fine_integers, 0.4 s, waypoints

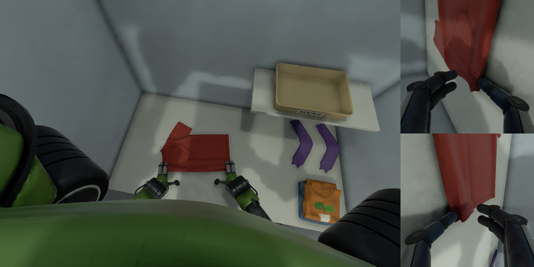R 314 -96 42, 74 16 -65, 64 14 76, 36, tips 0 -27 145, 12 25 146, -12 26 146. L 244 227 42, 74 16 -65, -63 -14 -76, 36, tips 0 27 145, 12 -26 146, -12 -26 146. Base. Camera 87 11 967, 39 7 -92, 19 -98 0
31438,-9557,4184,15461,19177,8792,3559,0,-2725,14522,1152,2532,14624,-1151,2556,14638,24444,22703,4203,-18537,14918,-6854,3574,0,2706,14546,1152,-2575,14630,-1152,-2581,14650,0,0,0

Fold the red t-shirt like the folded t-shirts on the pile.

30803,-9688,4441,15716,19489,8435,3473,0,-2716,14516,1151,2571,14632,-1152,2559,14652,23786,22607,4343,-18904,15222,-6525,3417,0,2674,14497,1151,-2566,14603,-1151,-2511,14640,1,1,2
